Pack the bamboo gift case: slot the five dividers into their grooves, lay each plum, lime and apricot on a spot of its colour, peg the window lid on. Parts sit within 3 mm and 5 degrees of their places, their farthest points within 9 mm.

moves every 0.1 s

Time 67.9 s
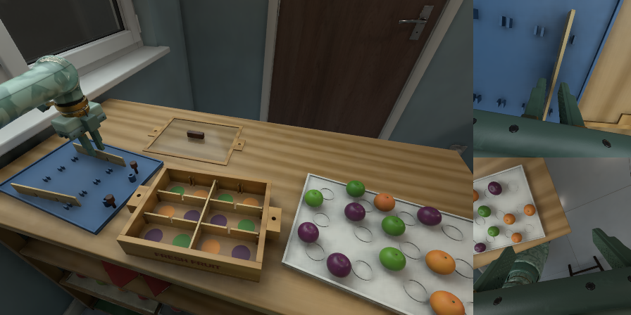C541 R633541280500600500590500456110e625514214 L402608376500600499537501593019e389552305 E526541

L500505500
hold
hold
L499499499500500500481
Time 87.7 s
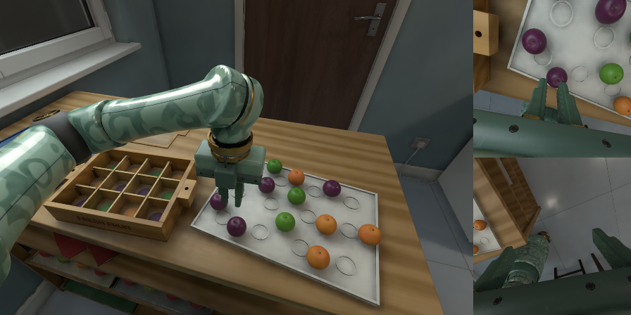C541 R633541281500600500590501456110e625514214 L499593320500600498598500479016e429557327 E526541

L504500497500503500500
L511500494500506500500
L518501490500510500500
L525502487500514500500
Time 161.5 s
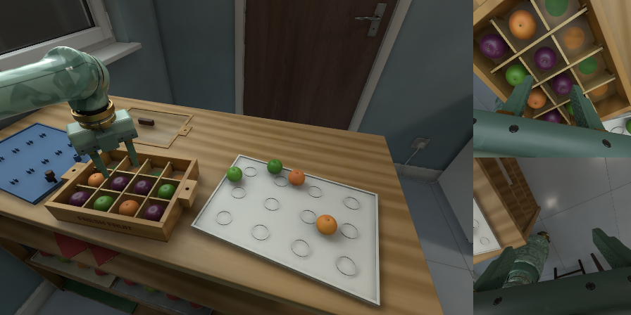C541 R633542281500600500590500456110e625514214 L438594343500600500584500555053e381542296 E526541

L550502489e521505528
L550501488e525504529
L550500489
L550502488
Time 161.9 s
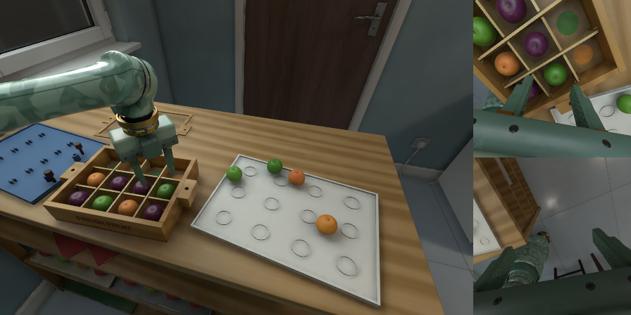C541 R633541280500600500590500456110e625514214 L460594337500600500584500555053e392545309 E526541

L550501488
L549501488
L550501488
L550501489
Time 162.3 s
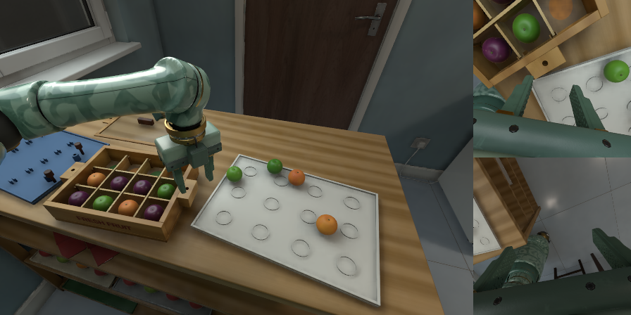C541 R633541280500600500590500456110e625514214 L482595332500600500584501555053e408546321 E526541

L550501488
L550501488
L550501488
L549501489
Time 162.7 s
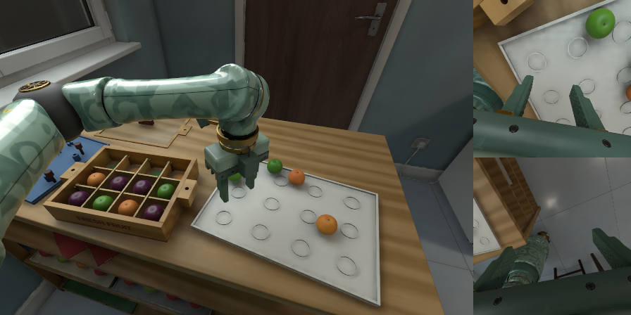C541 R633541280500600500590500456110e625514213 L504595327499600499584501555053e429546328 E526541

L550501489
L550501488
L549502488
L550501489
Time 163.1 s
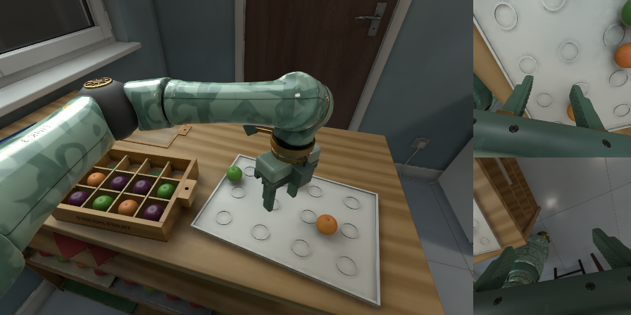C541 R633541280500600500590500456110e625514214 L526596322499600500584501555053e452546329 E526541

L550501489
L548503489
L544505490
L532507493
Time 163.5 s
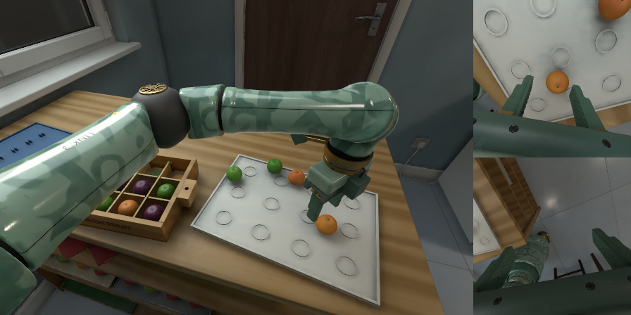C541 R633541280500600500590500456110e625514214 L546598317499600500584501555053e472546325 E526541

L518509496
L507506499
hold
hold
hold
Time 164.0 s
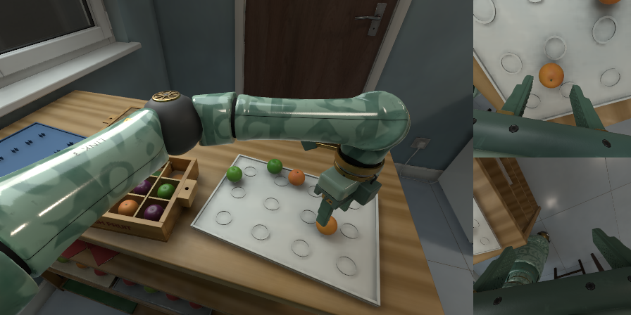C541 R633541280500600500590500456110e625514214 L549600317500600500584500555053e477548323 E526541

hold
hold
hold
L499499500
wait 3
L499504499499500500497e500507499
L499510499499500500496
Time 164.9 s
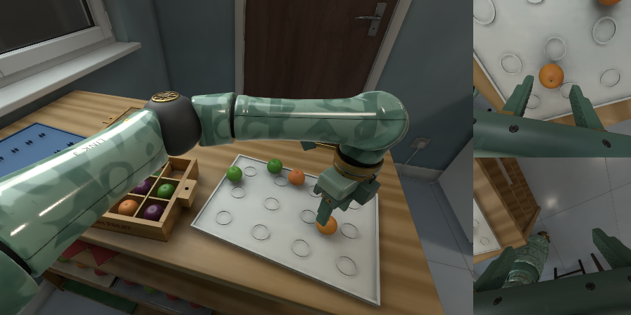C541 R633541280500600500590500456110e625514214 L549601317500600499584500555050e477549323 E526541

L499514500
L500515500500500500497
L500514499
L500511499501500500497
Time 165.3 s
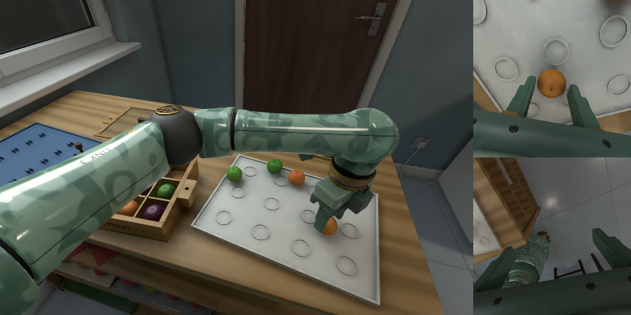C541 R633541280500600500590500456110e625514214 L549607317500600499584501555046e477554322 E526541

hold
L499501499500500500497
hold
hold
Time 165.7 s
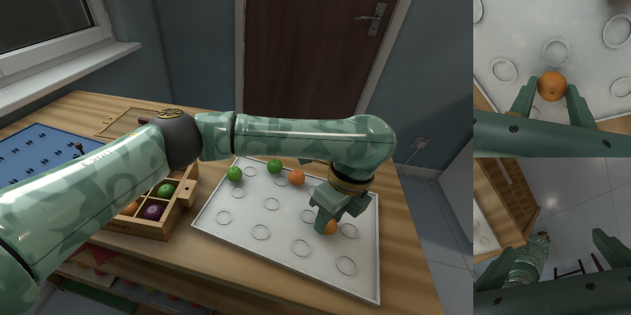C541 R633541280500600500590500456110e625514214 L549609317500600499584500555041e477555322 E526541

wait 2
L500500500500500500497
L500500500500500500496
L500499500500500500509
L499499500500500500509
hold
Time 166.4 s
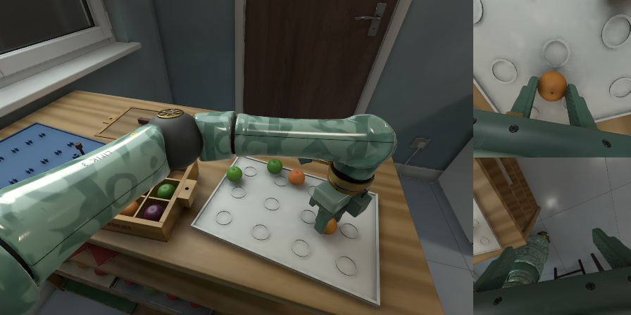C541 R633541280500600500590500456110e625514214 L549609317500600499584501555040e477555322 E526541

hold
L500500499
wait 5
L500500499
hold
hold
L500492499
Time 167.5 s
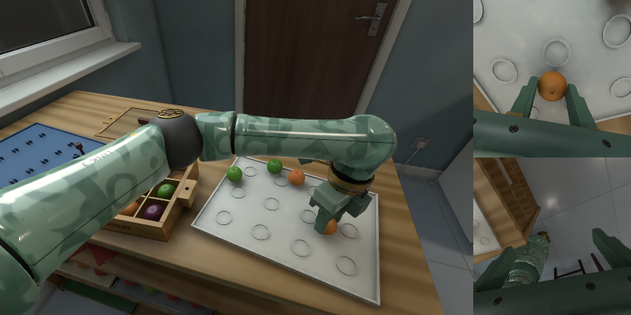C541 R633541280500600500590500456110e625514214 L549609317500600499584501555040e477555322 E526541

L500482500
L499467500
L495457501
L483458506
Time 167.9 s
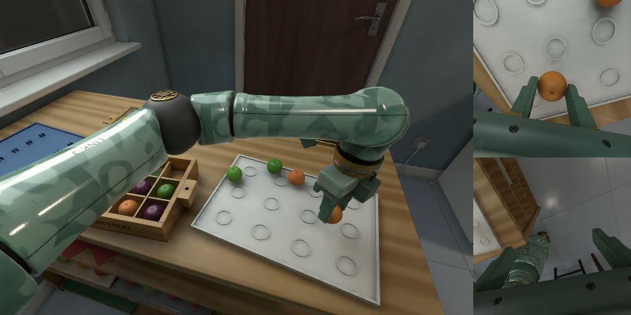C541 R633541280500600500590500456110e625514214 L548596317500600499584500555040e476546323 E526541

L469467511
L458482515
L452495517
L451500518500500501500
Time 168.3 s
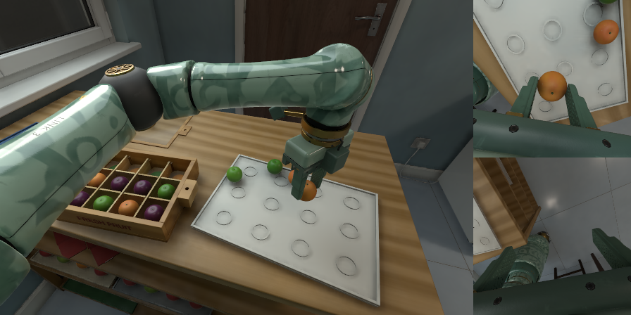C541 R633541280500600500590501456110e625514214 L532588323500600499584500555040e460540328 E526541

L450501518
L450502518
L449502518e452508499
L450502517
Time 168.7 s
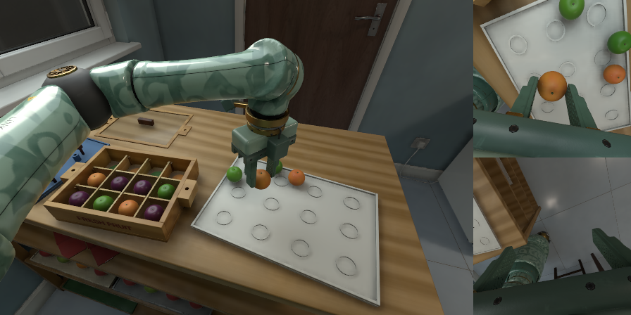C541 R633541280500600500590501456110e625514214 L511588331500600500584500555040e439542330 E526541

L450502517
L450501518
L450501518
L450501518
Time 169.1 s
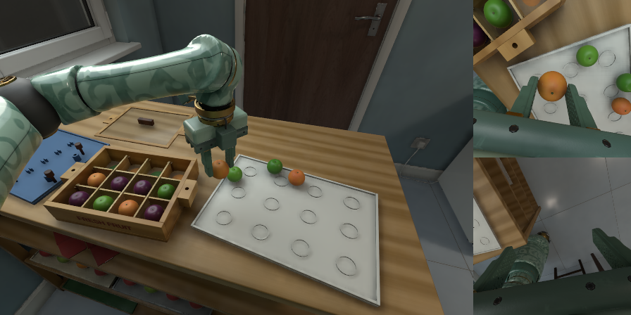C541 R633541280500600500590501456110e625514214 L489589339500600499584500555040e419544325 E526541

L450501517
L451501517
L451501518
L451501518
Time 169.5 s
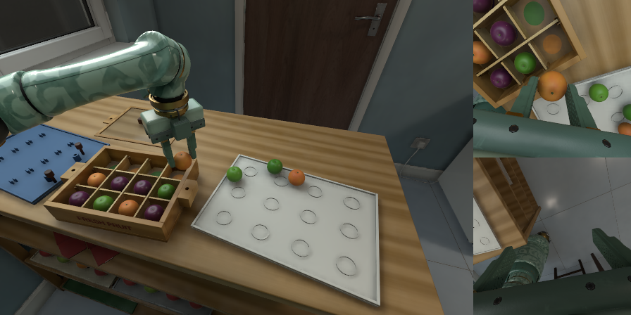C541 R633541280500600500590501456110e625514214 L468589347500600499584501555040e403545317 E526541

L451500517
L451501517
L451501517
L452503517
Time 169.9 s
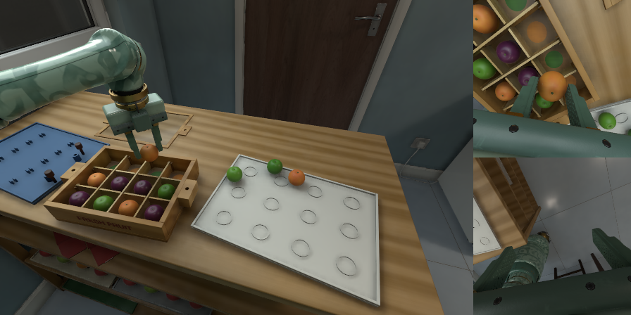C541 R633541280500600500590500456110e625514214 L447590355500600499584501554040e392545309 E526541

L456505516
L469508511
L484510505
L494506502
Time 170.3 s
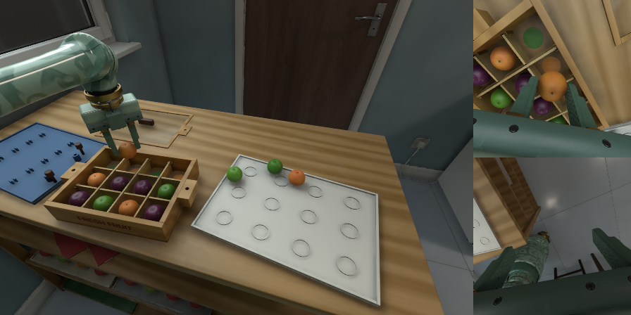C541 R633541280500600500590500456110e625514214 L433593360499600499584501554040e388545305 E526541

L498502500
hold
hold
L500506499
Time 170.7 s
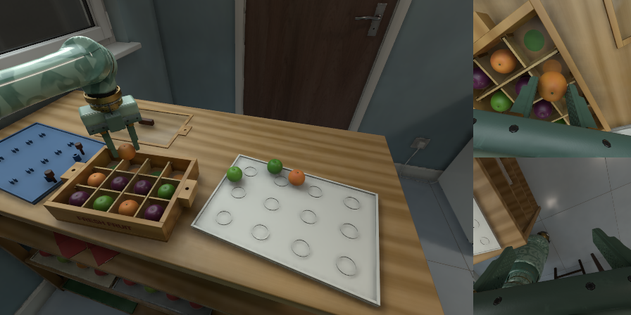C541 R633541280500600500590500456110e625514214 L432594360499600499584501555040e387545304 E526541

L500514499
L500519499
L500521499
L501518500
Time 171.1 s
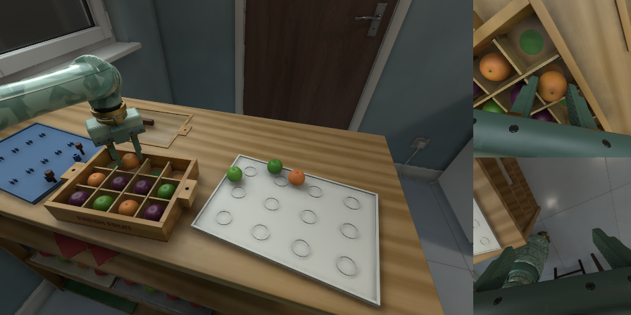C541 R633541280500600500590500456110e625514214 L432603360499600499584501555040e387547304 E526541

L500514500
L500512499
L500510499
L500505500
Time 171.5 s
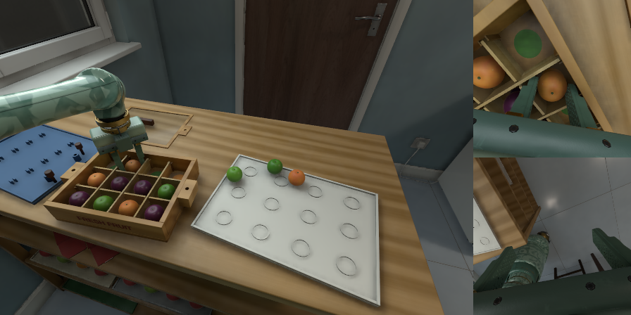C541 R633541280500600500590500456110e625514214 L432608360499600499584501554040e387548304 E526541

L500501500
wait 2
L500500499500500500510
L500500499500500500503
hold
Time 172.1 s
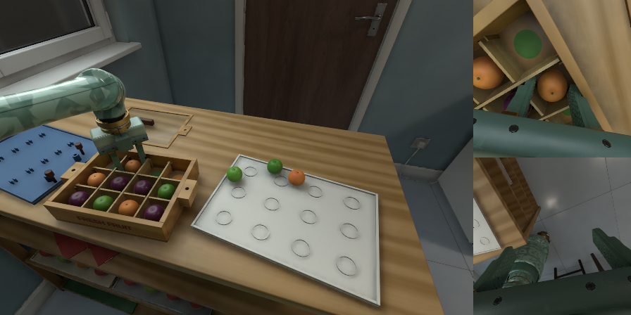C541 R633541280500600500590500456110e625514214 L432608360499600499584501554043e387548304 E526541

hold
hold
hold
hold
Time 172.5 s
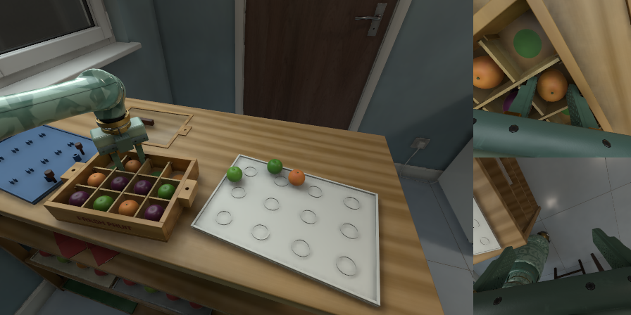C541 R633541280500600500590500456110e625514214 L432608360499600499584501554043e387548304 E526541

L499491500
L500481500
L505469499
L512462498500500500510
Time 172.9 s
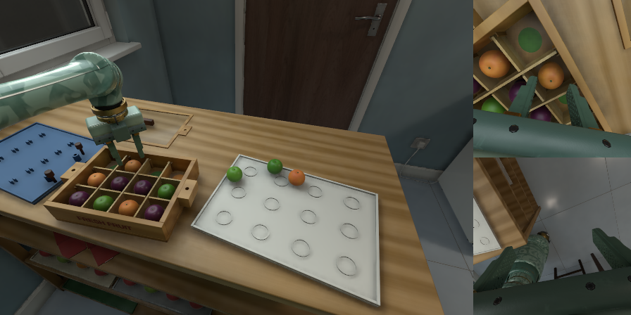C541 R633541280500600500590500456110e625514214 L434598360499600500584501555044e387547304 E526541

L528471497
L544487497
L552498496
L553502496
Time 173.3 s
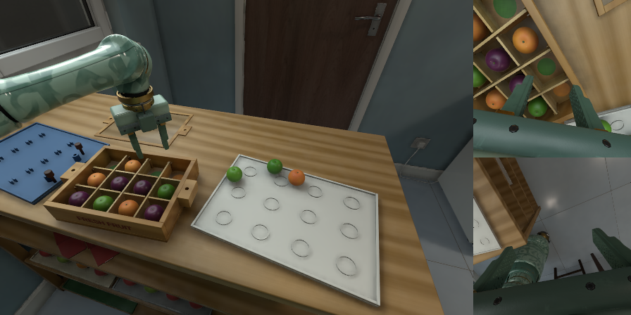C541 R633541280500600500590500456110e625514213 L453593358499600499584501555053e396547312 E526541

L552502496
L552502495e533500521
L552502495
L553501496
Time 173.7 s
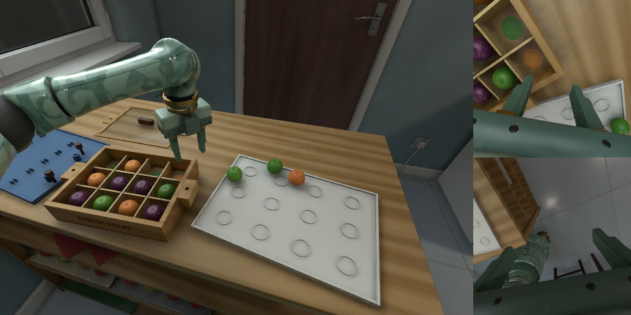C541 R633541280500600500590500456110e625514214 L476594357499600499584501555053e411548322 E526541

L552502496
L552502496
L551502495
L552501495
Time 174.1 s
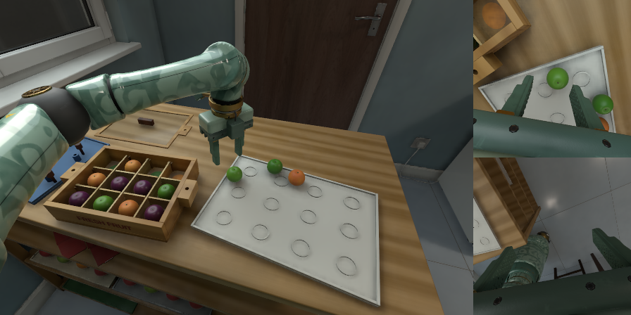C541 R633541280500600500590500456110e625514214 L499596355499600499584501555053e430548328 E526541

L552501496
L552502496
L552502496
L552502495
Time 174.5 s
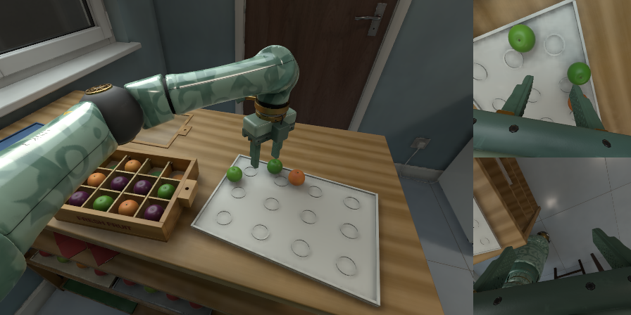C541 R633541280500600500590500456110e625514214 L522597353499600499584501555053e452548329 E526541

L551503495
L547505496
L533508498
L519509499
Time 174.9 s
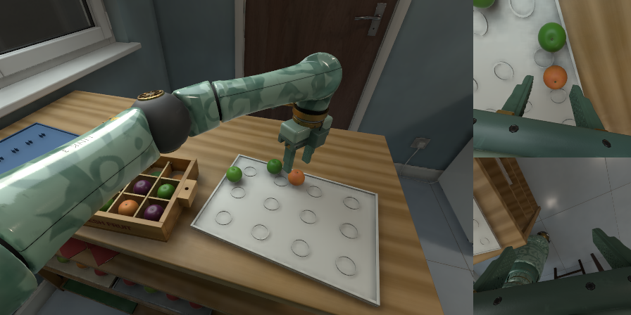C541 R633541280500600500590500456110e625514214 L539599352499600499584501555053e472548325 E526541

L507506500
L501502500
L499500500500500499500
hold
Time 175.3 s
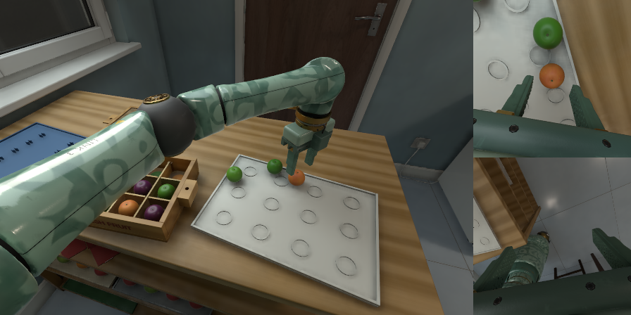C541 R633541280500600500590500456110e625514214 L540601352500600499584501555053e474549324 E526541

L500500500500500500497
L500504500500500500496
L499508499
L499512499500500500497
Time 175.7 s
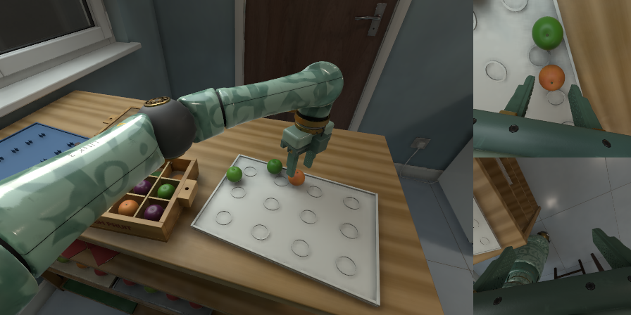C541 R633541280500600500590500456110e625514214 L540603351500600499584501555046e474551324 E526541

L499515500
L500514500500500500497
L500511499
L499506499500500500497
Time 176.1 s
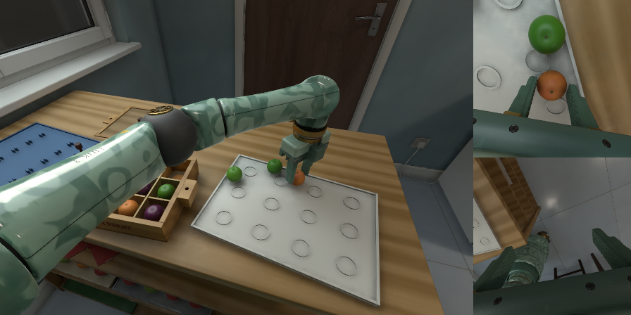C541 R633541280500600500590500456110e625514214 L540609351500600499584501555042e474554323 E526541

hold
hold
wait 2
L500500500501500500497
L500500500501500500496
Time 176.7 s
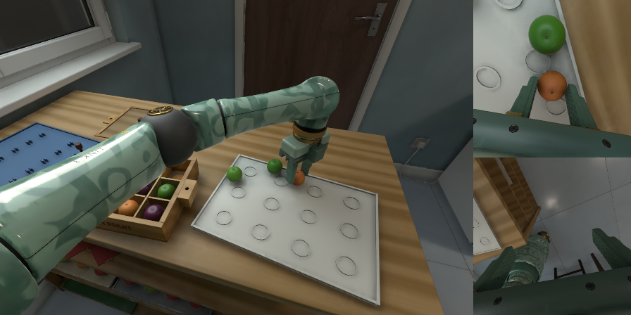C541 R633541280500600500590500456110e625514214 L540609352500600500584501555040e474554323 E526541

L500500500500500500509
L500500500500500499509
hold
L499499499500500500500
